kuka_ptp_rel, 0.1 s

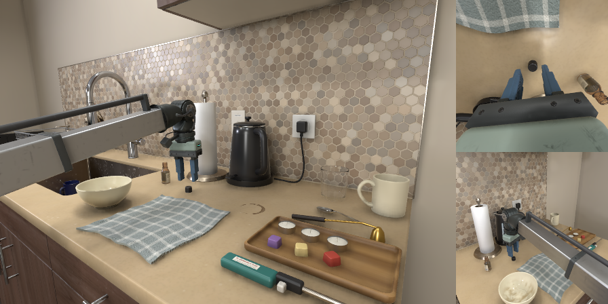R joints -45 101 196 246 0 -99 -18, 707 662 54, 3 3 -100, -89 46 -1, 40. Camera 725 -178 291, 14 97 -19, 99 -14 -2

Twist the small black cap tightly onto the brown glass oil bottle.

PTP_REL {A1 0.02, A2 -0.14, A3 1.4, A4 1.4, A5 -0.02, A6 -0.52, A7 -0.58}
